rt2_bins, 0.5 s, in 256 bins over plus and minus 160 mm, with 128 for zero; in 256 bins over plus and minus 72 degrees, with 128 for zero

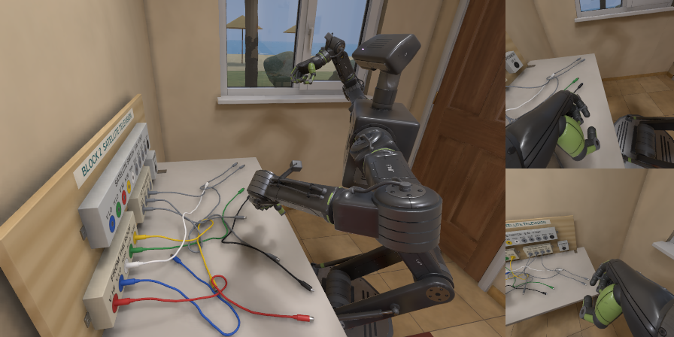R 324 -233 407, 4 57 -82, 100 -9 -1, 10, tips 17 29 107, 17 65 108, 7 44 74, -10 40 66, -21 40 59. L 277 268 104, -36 -34 -87, -70 72 1, 10, tips 18 -29 106, 18 -65 108, 7 -43 74, -10 -40 66, -22 -39 60. Base. Camera 149 917 574, 28 -85 -45, -94 -33 3

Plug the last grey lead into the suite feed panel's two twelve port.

0 128 128 128 128 128 128 226 128 128 128 128 128 128 128 128 128 128 128 128 128 128 128 181 53 130 128 127 149 229 128 128 128 128 128 128 128 128 128 128 128 128 128 128 128 128 128 128
